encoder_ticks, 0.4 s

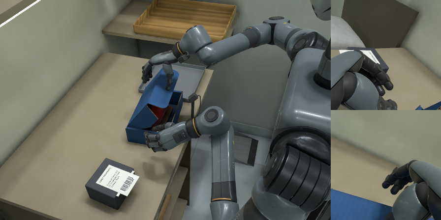R joints 34 68 -39 134 39 -70 76, 549 -143 210, 12 23 -97, 99 -5 11, 71, tips 17 3 123, 28 90 125, 6 90 125, -16 90 121. L joints 14 15 -62 114 -46 -100 150, 492 24 137, 81 -28 -51, -30 -95 5, 17, tips 17 -29 124, 25 -63 125, 6 -63 124, -14 -61 121. Torso joints 661. Base. Camera 145 615 880, 32 -65 -68, -91 -41 -4
2440,2825,1607,3572,2490,1246,2917,71,17,3,123,28,90,125,6,90,125,-16,90,121,2206,2224,1343,3344,1525,909,3760,17,17,-29,124,25,-63,125,6,-63,124,-14,-61,121,661,0,0,2048

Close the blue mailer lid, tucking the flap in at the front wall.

2439,2824,1605,3571,2485,1247,2918,69,18,4,124,27,90,125,6,90,125,-16,90,121,2255,2314,1487,3327,1733,1140,3600,71,17,0,124,28,-92,125,6,-93,124,-17,-92,121,661,0,0,2048
